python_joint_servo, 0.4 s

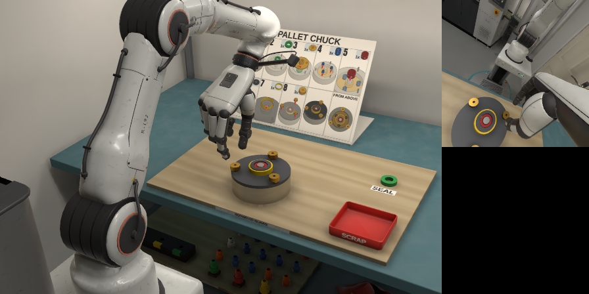R joints -2 29 84 -41 132 144, 522 22 132, -1 -1 -100, -98 18 1, 22, tips 21 36 177, 22 97 178, 9 62 106, -14 57 94, -30 56 85. Torso joints 481. Base. Camera -450 -595 776, 72 49 -49, 53 -85 -6
arm.servo_j([-0.036, 0.503, 1.460, -0.715, 2.296, 2.518])
arm.gripper.move(0.022)
arm.move_thumb(0.021, 0.036, 0.177)
arm.move_index(0.022, 0.097, 0.178)
arm.move_middle(0.009, 0.062, 0.106)
arm.move_ring(-0.014, 0.057, 0.094)
arm.move_little(-0.030, 0.056, 0.085)
torso.move(0.481)
base.move(0.000, 0.000, 0.000)

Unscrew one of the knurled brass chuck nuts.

arm.servo_j([0.016, 0.499, 1.517, -0.518, 2.153, 2.750])
arm.move_thumb(0.021, 0.037, 0.176)
arm.move_index(0.021, 0.097, 0.178)
arm.move_little(-0.030, 0.055, 0.084)
